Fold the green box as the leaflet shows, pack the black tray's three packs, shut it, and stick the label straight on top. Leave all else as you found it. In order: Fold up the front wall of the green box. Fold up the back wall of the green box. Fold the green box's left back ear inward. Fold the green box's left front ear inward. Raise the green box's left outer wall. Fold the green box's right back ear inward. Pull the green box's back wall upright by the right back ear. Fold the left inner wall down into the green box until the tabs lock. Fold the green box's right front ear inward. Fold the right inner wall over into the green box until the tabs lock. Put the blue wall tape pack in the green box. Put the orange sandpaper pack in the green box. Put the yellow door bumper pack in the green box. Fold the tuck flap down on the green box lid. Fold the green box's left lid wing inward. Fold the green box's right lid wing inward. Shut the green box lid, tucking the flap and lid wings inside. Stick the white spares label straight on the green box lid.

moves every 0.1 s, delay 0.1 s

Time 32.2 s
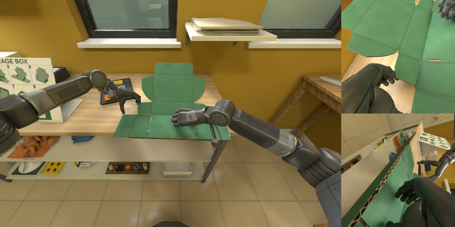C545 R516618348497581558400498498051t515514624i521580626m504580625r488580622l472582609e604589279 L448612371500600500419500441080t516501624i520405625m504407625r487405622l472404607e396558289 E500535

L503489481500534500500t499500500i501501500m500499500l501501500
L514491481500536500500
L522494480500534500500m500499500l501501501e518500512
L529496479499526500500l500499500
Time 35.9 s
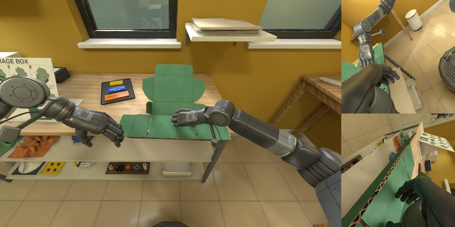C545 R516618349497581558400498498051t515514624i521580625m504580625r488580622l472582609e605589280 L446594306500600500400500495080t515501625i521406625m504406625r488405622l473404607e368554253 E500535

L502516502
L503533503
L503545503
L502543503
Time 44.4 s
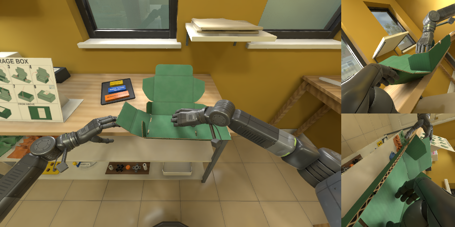C545 R517618349497581558400498498050t515514624i521579625m504580625r488580622l472582609e605589280 L442612334557574537438568460079t515501625i521406626m504407625r488405622l472405607e374597238 E500535

L534465506491511515500
L538471511493516513500
L540478515495522512500i500498500
Ri503499501 L541488519497527510500i500497499
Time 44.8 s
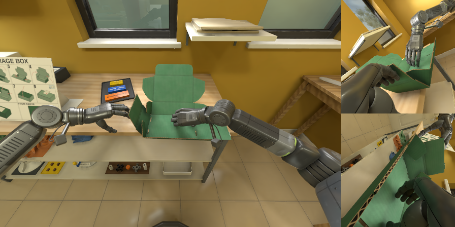C545 R517618349497581558400498498050t515514624i521579625m504580625r488580622l472582609e605589280 L454600337544588518419548466079t515501625i521408626m504406625r488405622l472405607e379590261 E500535

L541496519498529508500
L536503515499523506500
L525502510500516505500i500496500
L505494505500508506500
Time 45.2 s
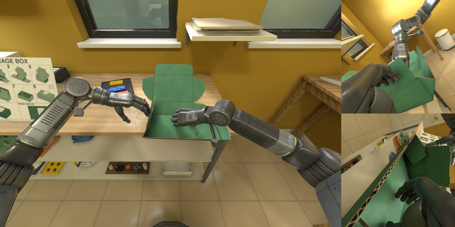C545 R516618348497581558400498498050t515514624i521579626m504580625r488580622l472582609e604589279 L468600342538592501408538496079t515501625i521408625m504406625r488405622l472405607e396589281 E500535

L487481503500503509500
L474469502501500514500
R502505499i503499500 L474461503501500518500e497460512
R502497499 L486460505500500519500e506457518
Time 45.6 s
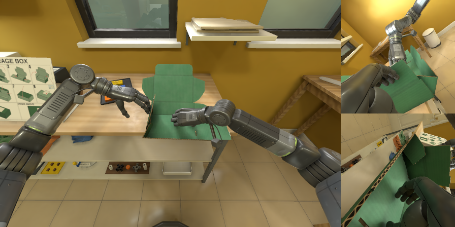C545 R516618348497581558400498498051t515514624i521580626m504580625r488580622l472582609e605588279 L462592344524597500403524501081t515501625i521404625m504406625r488405622l472405607e396578285 E500535

R504486499497502498500 L506468507500500518500i500501500
R510471498491507500500e502481507 L531486508500501512500i500502500
R520457497483514503500i499500500e505472507 L550503508500502507500
R531452495474521505500i497501499 L560514508500502503500
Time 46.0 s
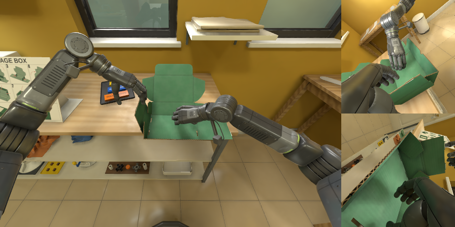C546 R519611347501586551400498504050t515514624i524579626m504580625r488580622l472582609e606582281 L466582347503600500400503502080t515501625i521406625m504406625r488405622l472405607e406568293 E500535

R538455496468526507500 L559521508501501502500
R543457503468529508500i498501500 L548531507501501501500
R543466513473528507500 L531543504500501501500
R543481532483526505500 L514555501
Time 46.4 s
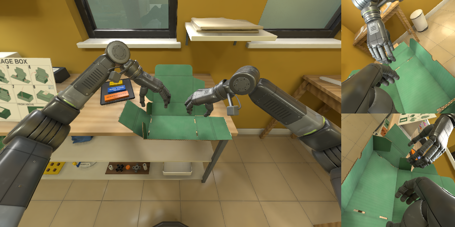C546 R534594346502599512408497540051t515514624i521580625m504580625r488580622l472582609e608572282 L487593350500600500400500504080t515501625i521406625m504406625r488405622l472405607e418573298 E500535

R543494548492524502500 L504561499
R543503558498523500500 L498555499e496526492
R541505557500521499500 L498543499
R532504545501516499500 L499527499
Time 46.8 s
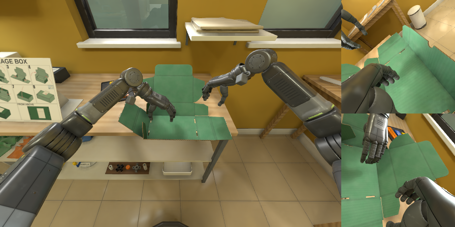C546 R550592362500600499424500565051t515514624i521580626m504580625r488580622l472582609e605569284 L490613350500600499400500504080t515501625i521406625m504406625r488405622l472405607e419582296 E500535

R521502530501511499500 L500514498
R509501515e493493505 L499508498
Re498497501
R499500501502500499500 L498508499t501498500m500498501
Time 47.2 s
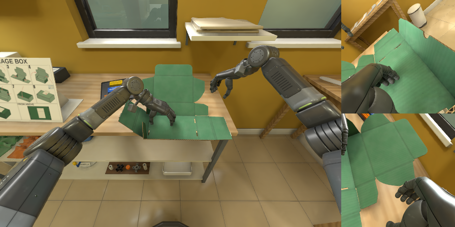C545 R560593376500600499436501577051t515514624i521580626m504580625r488580622l472582609e601566289 L490619351501600500400501504080t514502624i521406625m504408624r488405622l472405607e418584296 E500535

Lm500497501
hold
hold
Lt501497501m500496502
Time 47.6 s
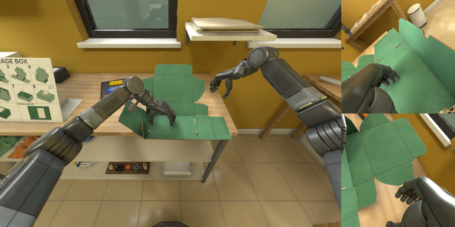C546 R560593376500600500436500577051t515514624i521580626m504580625r488580622l472582609e601566289 L490618351501600501400501504080t515501624i521406625m504407625r488405622l472405607e418584296 E500535

R500499500
hold
Lt501497500
R499499500 Lm499496501
Lt501497500m499495501
hold
Rt500501500i500499500m500499500r500499500l500498500
R501511500t500505500i500495500m500496500r500495500l500494500 Lt501497501
R502528501500499500500
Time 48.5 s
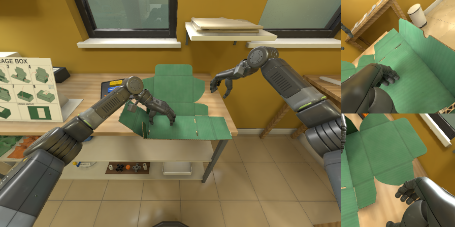C546 R560593376500600500436500577051t515514624i521580626m504580625r488580622l472582609e601566289 L490618351501600501400501504080t515501624i521406625m504407625r488405622l472405607e418584296 E500535

R503542501t500505500i500495500m500496500r500495500l500494500 Lt501497501m499495502
R501544500500499500500t500504500i500495500m500496500r500495500
R493538499t500504500m500496500
R484529497t500504499m500499500 Lm499494501
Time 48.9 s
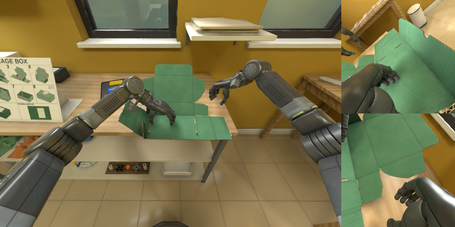C546 R561609376500600500435500576038t515520624i521573626m504574625r488573622l473575609e601575287 L490618351501600501400501504079t515500625i521406625m504407626r488405622l472405607e418584296 E500535

R480513493500497500500t500499500
R484501486500494500500t500503499i500497499m500499500
R493490482500486500500t501512498i500493498m500496499 Lt501497500
R502486480500477500500t500501500i501500500m500498500
